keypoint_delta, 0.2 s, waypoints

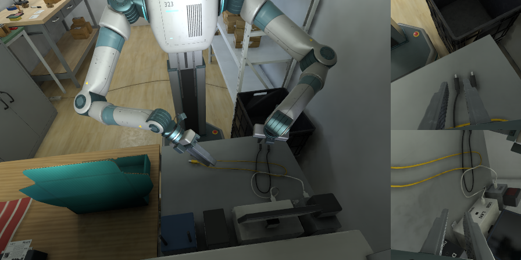R 28 650 409, 69 68 -25, 57 -72 -38, 28. L 285 716 561, 10 90 43, 97 0 -22, 28. Base. Camera 788, -4 74 67, 100 5 0

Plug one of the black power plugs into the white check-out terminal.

R500500500500500500501500500 L502536508501500500501500500 B500500500
